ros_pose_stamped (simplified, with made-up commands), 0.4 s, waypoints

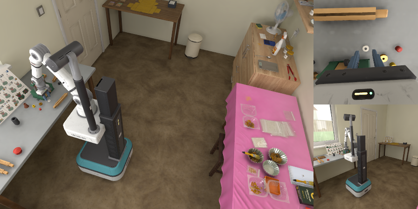R 506 -69 49, -1 0 -100, 0 100 0, 36. Base. Camera -667 831 1441, 12 -63 -77, -96 -27 7
pose: {position: {x: 0.5062, y: -0.0691, z: 0.0493}, orientation: {x: -0.001, y: -1.000, z: 0.001, w: 0.004}}
gripper: {position: 0.0364}
base: {forward: 0.0000, left: 0.0000, turn_left: 0.000}

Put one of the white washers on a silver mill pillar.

pose: {position: {x: 0.5062, y: -0.0702, z: 0.0124}, orientation: {x: -0.001, y: -1.000, z: 0.001, w: 0.002}}
base: {forward: 0.0001, left: 0.0000, turn_left: 0.000}
